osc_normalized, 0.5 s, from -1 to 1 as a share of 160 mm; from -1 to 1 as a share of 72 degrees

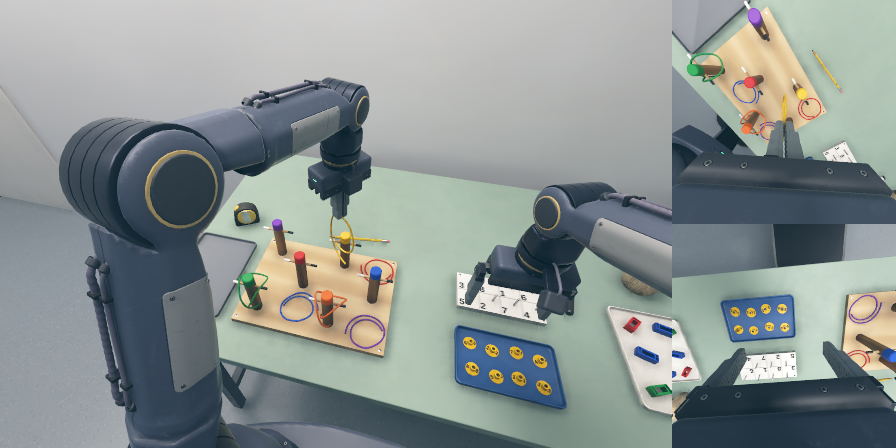R 399 -198 1009, 0 0 -100, 0 100 0, 110. L 506 125 1058, 0 0 -100, 78 -63 0, 3. Base. Head 14 46. Camera 51 19 1505, 67 17 -72, 24 -97 0

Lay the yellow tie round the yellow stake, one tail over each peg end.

[0.000, 0.000, 0.000, 0.000, 0.000, 0.000, -1.00, 0.141, -0.030, -0.486, 0.004, 0.000, -0.065, 1.00, 0.000, 0.000, 0.000, 0.000, 0.000]
